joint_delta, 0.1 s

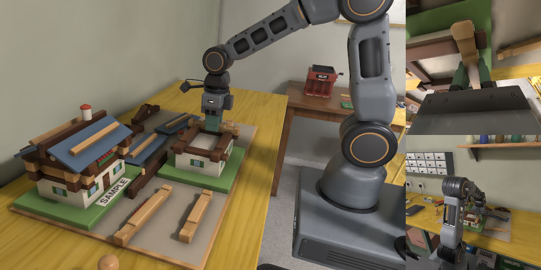R joints 2 10 115 0 56 -3, 446 -17 957, 0 0 -100, 0 -100 0, 22. Torso joints 439. Base. Camera 254 710 1289, 26 -86 -44, -95 -32 6

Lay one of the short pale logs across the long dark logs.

R500501501500498501515
